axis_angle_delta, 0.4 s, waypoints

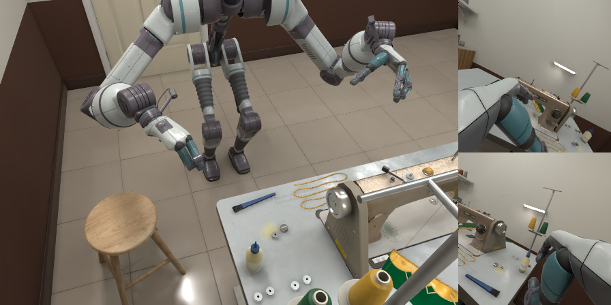R 787 -295 179, 42 35 -84, 84 20 50, 23, tips 24 27 133, 25 86 135, 8 54 93. L 675 319 245, 45 -76 -46, -89 -44 -15, 119, tips 21 13 152, 30 -130 154, 6 -130 154. Camera 1367 -374 847, -66 20 -72, 29 96 0

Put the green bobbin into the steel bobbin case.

right position: 9.5 9.8 -6.3; rotation: -0.83 -0.12 0.54 18.9; gripper: 1.9; thumb: 0.0 0.4 0.0; index: 0.0 -0.1 0.0; middle: 0.0 0.0 0.0
left position: 0.0 0.0 0.0; rotation: -0.83 -0.36 -0.43 0.1
